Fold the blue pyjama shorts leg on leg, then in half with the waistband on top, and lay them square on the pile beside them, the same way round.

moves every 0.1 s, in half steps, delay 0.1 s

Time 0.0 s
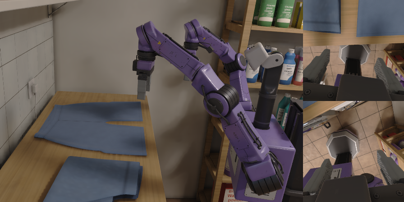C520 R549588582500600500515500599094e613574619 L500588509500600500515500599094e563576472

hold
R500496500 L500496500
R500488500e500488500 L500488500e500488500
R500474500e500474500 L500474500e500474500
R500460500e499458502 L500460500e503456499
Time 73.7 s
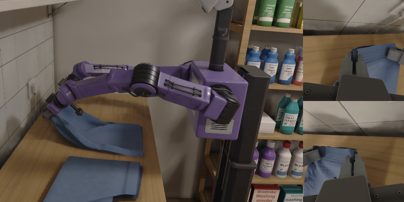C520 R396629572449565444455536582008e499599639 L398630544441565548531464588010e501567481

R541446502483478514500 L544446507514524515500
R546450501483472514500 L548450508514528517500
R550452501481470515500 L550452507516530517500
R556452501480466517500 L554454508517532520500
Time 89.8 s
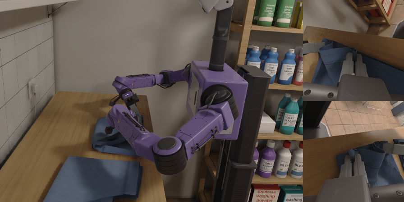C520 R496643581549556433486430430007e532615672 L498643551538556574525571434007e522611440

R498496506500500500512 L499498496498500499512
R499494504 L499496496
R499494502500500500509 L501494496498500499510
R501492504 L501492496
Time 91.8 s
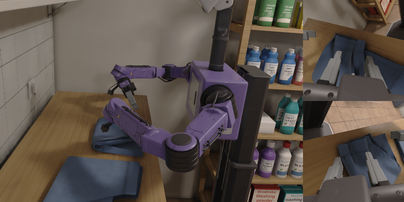C520 R490633594544560433478435427049e535606677 L494634536532560573534565432049e530602431

R484482505528540492504 L487482469474460488505
R482482505528540492500 L485482468474460488500
R482482503528540492500 L485482468474460488500
R482482503527540494500 L485482468473460487500
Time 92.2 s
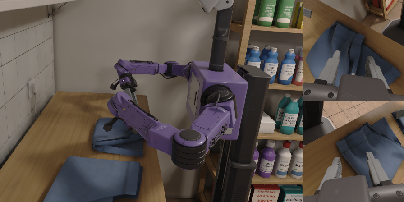C520 R487630595532569435459448425053e537602679 L492631531521569570553552433054e534597428

R482482503527538494504 L484482470473462487504
R480482502527538494500 L484482470473462487500
R480482502528538492500 L484484472474462488500
R480482502529540494500 L484482472474460490500
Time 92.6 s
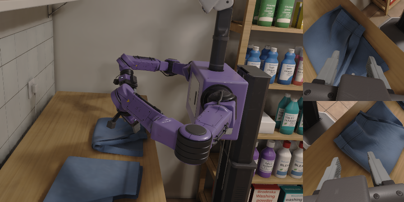C520 R484628595521577440441461429057e537598680 L490628526512577562570538439058e536592427

R480484502529540494505 L484484472474460490504
R480484502529540494500 L482484469472460489500
R479484502528540492500e473492487 L482484471473460487500e483482507
R479484502528540492500 L480484471473462487500
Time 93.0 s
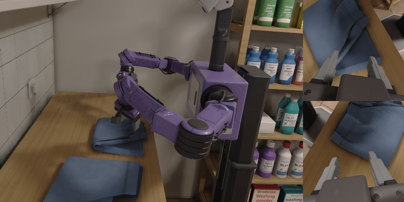C520 R481625596512586450426474438062e535596679 L487625521504585552584526452062e536588427

R477484499528540492504 L479484473474462488504
R477482499527540494500 L479484473474462488500
R477482499529540494500 L481484473474460488500
R477484499529540494500 L479482475474460488500
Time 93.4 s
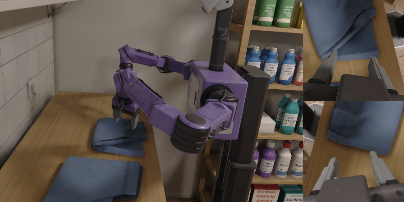C520 R478623596507592461413487453066e529594676 L484623517500592540594514467066e533585428

R475484499529538494504 L479484475473460487504
R475486499527538494500 L477484474473460487500
R475486499527538494500 L478486476474462490500
R484490499518528495500 L484490483481472492500
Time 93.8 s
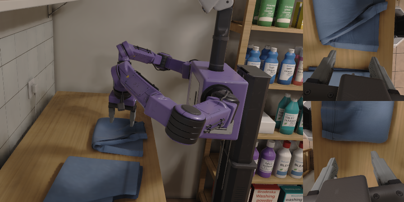C520 R474620596503597475404496471070e523589672 L480620513500597526599504488070e529580431

R490494499511516497500e483492486 L492494491
hold
R500498500
hold
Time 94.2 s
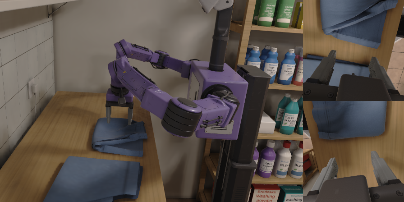C520 R472619596503598483401500483070e519587669 L478619511500598518600500500070e527577433

hold
R491504489 L489506509498500499500
R479510479503502499497 L476510518496500499497e470504522
R468518469505502497500 L462516528495498496500
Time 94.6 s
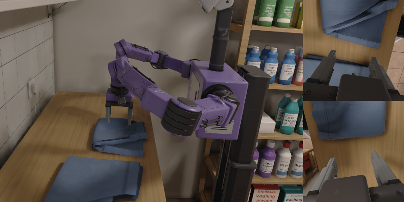C520 R471619595503599483401500483070e519587669 L478619511500599517600500500070e526577434

R459522464507502498500 L454520534495498496500
R456524459507502498500 L449524537495496496500
R455524455507504498497 L448526540495496496497
R454526452508504496500e450508437 L445526542493496496500
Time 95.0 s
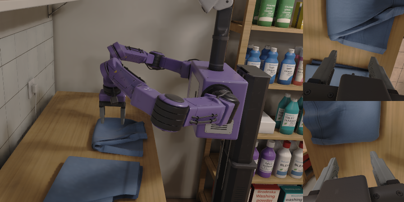C520 R465622589504599487401502484064e513587663 L471622516502599514600497501064e519577440

R452528452508504496500 L443528541493496496500
R452532454509504497500 L443530541491496495500
R451532456509504497496 L446532540491496495495e455512564
R457532457509504497500 L451534537491496495500
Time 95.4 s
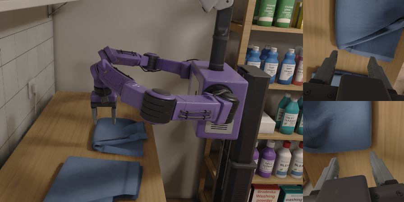C520 R457627582507599491401506487060e505588653 L462627523505599510600494504059e511576450

R460532460509504497497 L454534534491496495500
R466534467511504497500 L460534529490496497500
R473536473511504497500 L467536525490496497496
R481536481509504499500 L478536518491496495500
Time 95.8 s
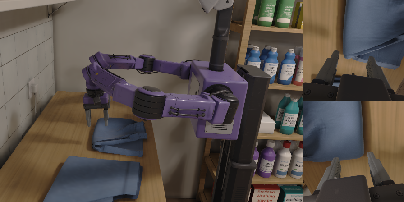C520 R451632576509600497401509489057e500588642 L455632528508600505599491506055e504578460

R487536488507504498500 L486536510493496496500
R494536494e495518484 L494536506
R499538497503502499497e495524488 L497536503
R501536498502500501497 L500536500
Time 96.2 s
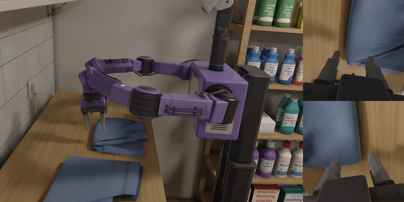C520 R449638574511599500401511492056e498590637 L452638530510599501599490508055e502580466

R500536500 L500536500
R500534500 L500536500
R500534500 L500534500e498524499
R500532500 L500532500
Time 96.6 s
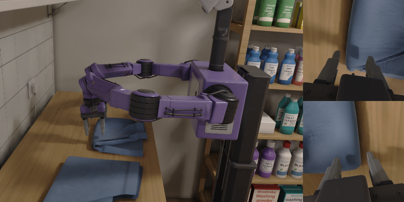C520 R449644574510599501401510492054e498593636 L452644530510599501599490508055e501583466

R500532500 L500530500
R500528500 L500528500
R500526500 L500526500
R502524501 L500524500
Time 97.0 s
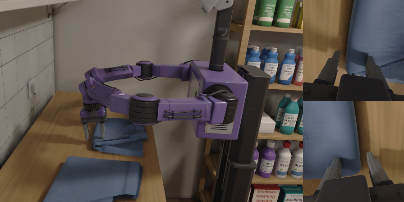C520 R448649574510599501401510492054e498596636 L452649530510599501599490508055e501586466

R502522501 L500520500
L500514500
L500508500
hold
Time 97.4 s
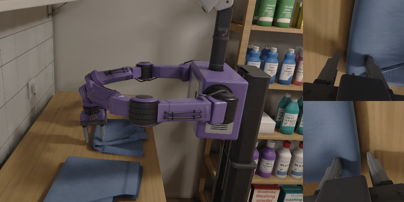C520 R449652574510599501401510492054e498597636 L452652530510599501599490508055e501587467

R500502500
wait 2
R500502500e501512498 L500502500
R500504500e501512498 L500506500
R500506500e501512498 L500508500
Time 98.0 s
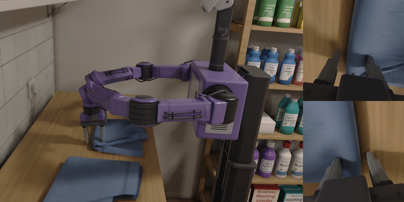C520 R449652574510599501401510492054e498598636 L452652530510599501599490508055e501588467

R499508502e500504500 L500508500
L500506500
hold
R498502499
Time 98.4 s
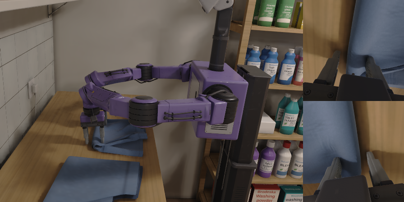C520 R449653574511599501401511492054e498599636 L452653530510599501599490508055e501588467

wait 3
R500504500 L500504500
R500506500
L500506500
hold
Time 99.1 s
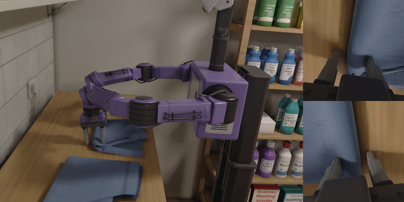C520 R449653574510599501401511492054e498599636 L452654530510599501599490508055e501588467

hold
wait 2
R499506502 L500504500
L500506500
R499508502
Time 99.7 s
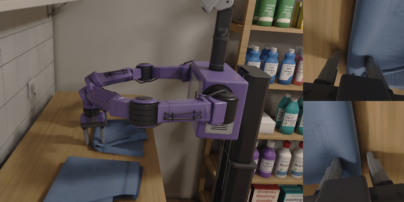C520 R449653574510599501401511492054e498599636 L452654530510599501599490508055e501588467

hold
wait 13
R500504500
R502502501500500500497 L502504501500500500497
R504502501 L504504501
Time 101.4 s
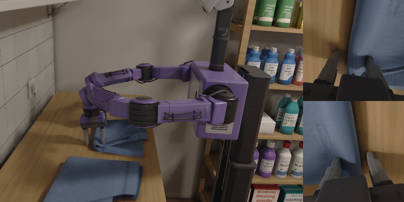C520 R449654574511599501401511492054e498599636 L452654530510599501599490508055e501589467

R506502502500500500496 L506502502500500500496
R504504501500500500496 L506502502
R504504501 L504502499500500500496
R504502501499500502497 L504504499
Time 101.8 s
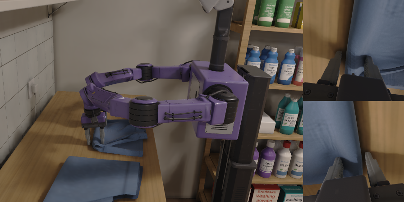C520 R450654574511599501401511492048e499599636 L453654530511599501599489508048e501588466

R506502502 L504504499500500500497
R506502502499500502496 L504504501
R506504500500500500500 L504502499497500501496
R504504499500500500496 L506502500
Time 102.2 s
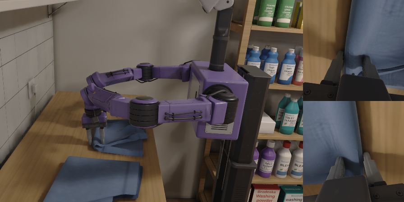C520 R451654574510599501401510492041e499599637 L454654530511599502599489508041e501588466

R504502499 L504502499499500502496
R504502501500500500496 L506504500500500500500
R506502502 L504504499500500500496
R506502502500500500496 L506504500
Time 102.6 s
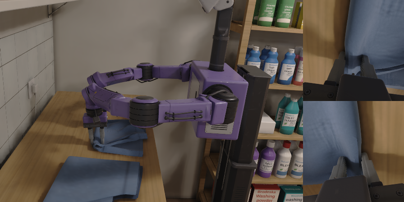C520 R451653574510599501401510492033e499599638 L455654530510599501599490508033e501588465

L506504500500500500496
R506504502500500500496
R506504500 L506504500500500500496e502508494
R506504500500500500496 L506504500
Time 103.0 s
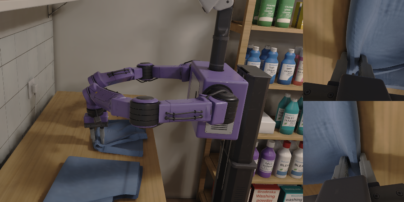C520 R452653574510599501401510492027e499599638 L456654531510599501599490508026e502588465

R506502500 L506504500498500499496
R506502500500500500496 L506504500
R506502500 L506504500498500499497
R506504502500500500497
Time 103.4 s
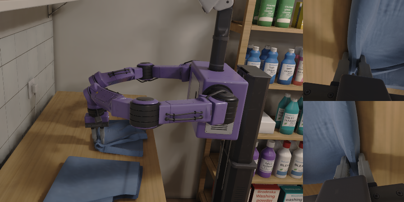C520 R453653574510599501401510492021e499598639 L456654531510599501599490508020e502588464

R504504501
hold
R502504501501500498496 L501504498500500500496
hold
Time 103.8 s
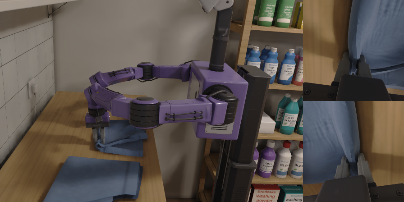C520 R454653574510600501401510492020e500598640 L457654531510599501599490508019e502588464

R502506501501500498496
hold
R502506501500500500500
L501504498500500500496
R502506501500500500496
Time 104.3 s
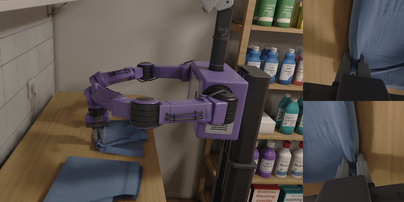C520 R454653574510599501401510492017e500598640 L457654531510600501599490508017e502588464

hold
R500506500500500500506
L501506498499500497496
R500506500501500498506
hold
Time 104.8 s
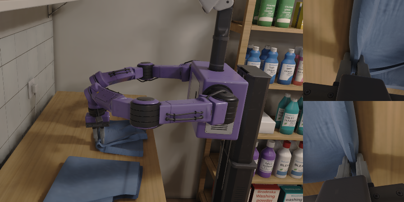C520 R453653574510600501401510492015e500598640 L457653531510599501599490508015e502588464

R502506501501500498506
L501506498500500500500
hold
hold
hold
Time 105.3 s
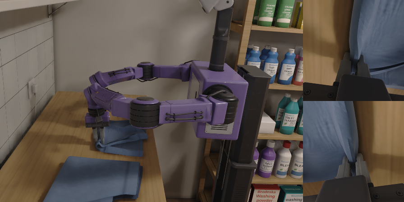C520 R453653574510599501401510492014e500598640 L457654531510599501599489508015e502588464

R502502501 L501500498
R502498501 L503496499
R502492501 L503488499
R504486499500500500506e501500503 L503484499498500499506
R504482499 L504478499
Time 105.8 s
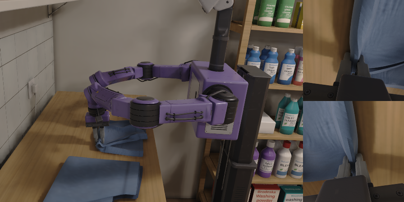C520 R454652574510599501401510492013e500598640 L457653531510599501599489508014e502588464

R506476500500500500506 L504476499500500500506
R506472502 L506472500
R508468502500500500506 L506468500
R510466501 L508464500e504486493
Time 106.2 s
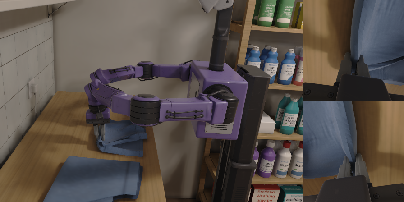C520 R454649574510599501401510492012e500597640 L458649531510599501599489508013e502585463

R510464501 L510462501500500500506e504482495
R510460501 L512458502e504482495
R513456500 L512456502e503480497
R516452501 L516452501
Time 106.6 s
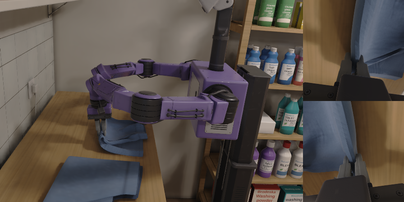C520 R456643574510599501401510492012e500593641 L459643531510599501599490508013e503582462

R520448502 L520446502499500502500
R527444502 L527442502
R532440504501500503500e507466517 L532438504
R537436503e509466518 L537438503e511464491
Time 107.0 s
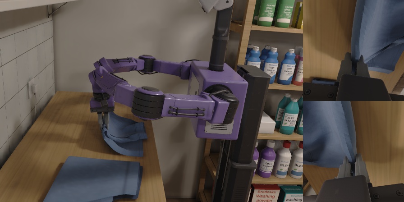C520 R459635574510599500401510492012e500588643 L462635531510600501599490508013e504578461

R539434504 L539436502e514464490
R539434504 L539436502499500502500e516464490
R537436503500500500500 L537436503e516464490
R537438503499500502500 L537438503
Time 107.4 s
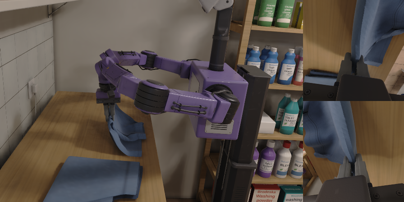C520 R464625575509600501401509492012e502583646 L468625531509600501599491509013e506572459

R537442503499500504500 L537440503499500502500
R537444503 L537442503499500504500
R537446503499500504500 L537444503
R536446505501500504500 L537446503499500504500
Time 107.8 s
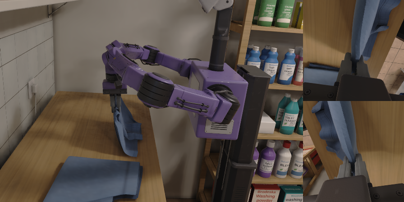C520 R470616575507600500401507492012e504576648 L474616532507600501599493508013e509566458

R532448504501500504500 L532448504499500504500e516472495
R529448503 L529450503499500504500
R522450503499500502500e511472504 L522450503499500504500
R516450501499500504500e510472501 L515452500499500504500
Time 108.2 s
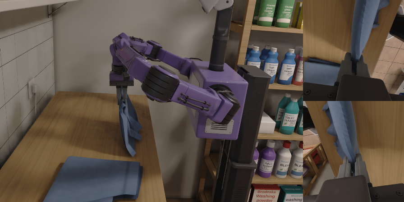C520 R475607576505600500400505492012e507570650 L479607533505600500600495509013e512561457

R510452501e508476500 L510452501
R508454500501500504500e509474499 L508454500501500504500
R506456502 L506456500
R506460500 L506458500
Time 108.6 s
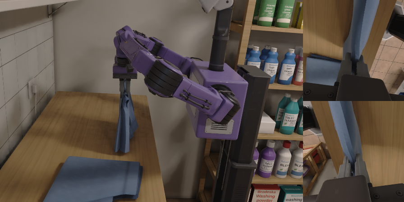C520 R478600576503600500400503492012e508566650 L481600533503600500600497509013e514556457

R504462499499500502500 L504462499499500502500
R504464499499500502500 L504464501
R504466501 L502468501499502502500
R502468501501500503500 L502468501
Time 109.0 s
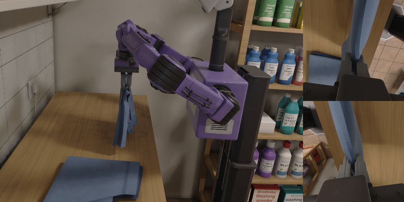C520 R478594576502600500400502492012e510562650 L482594533502600500600498509013e516553457

R502474501 L502472501499500502500
R500482500501500503500 L503480499499500502500
hold
hold
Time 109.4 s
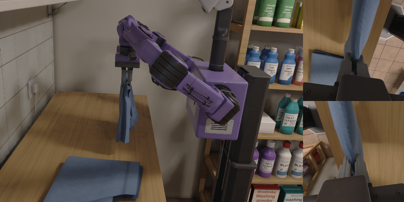C520 R479589576500600501400501492012e511559649 L482589533500600500600500508013e517550458

hold
R500498500 L500500500
hold
hold
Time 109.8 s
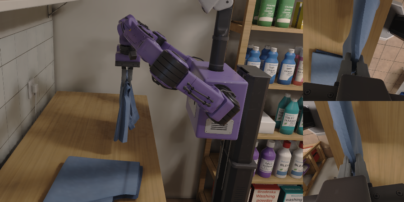C520 R478589576500600500400500492012e511559649 L482589533500600500600500508013e517550458

hold
R502498501
hold
hold
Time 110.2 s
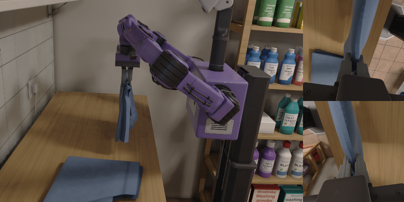C520 R478589576500600500400500492012e511559649 L482589533500600500600500508013e517550458

hold
hold
hold
hold
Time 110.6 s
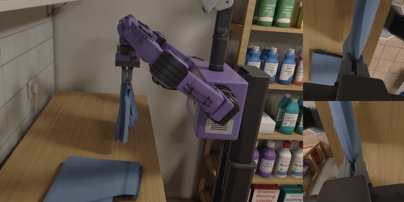C520 R479589576500600500400500492012e511559649 L482589533500600500600500508013e517550458

hold
hold
hold
hold
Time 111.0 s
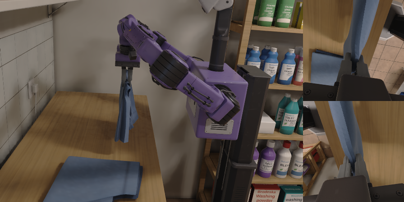C520 R479589576500600500400500492012e511559649 L482589533500600500600500508013e517550458

hold
hold
hold
hold
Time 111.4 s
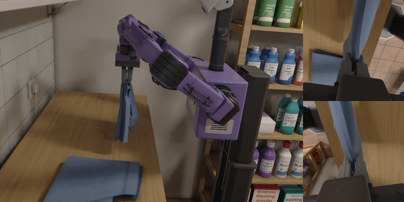C520 R479589576500600500400500492012e511559649 L482589533500600500600500508013e517550458

hold
hold
hold
hold
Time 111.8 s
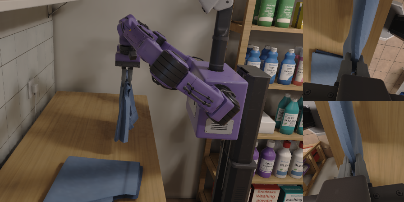C520 R479589576500600500400500492012e511559649 L482589533500600500600500508013e517550458

hold
hold
hold
hold
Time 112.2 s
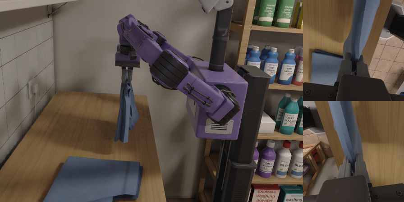C520 R479589576500600500400500492012e511559649 L482589533500600500600500508013e517550458

hold
hold
hold
hold
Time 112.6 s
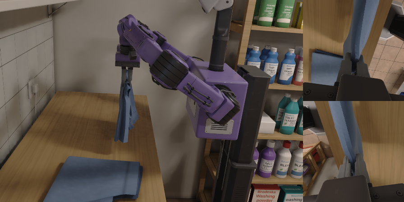C520 R479589576500600500400500492012e511559649 L482589533500600500600500508013e517550458

hold
hold
hold
hold
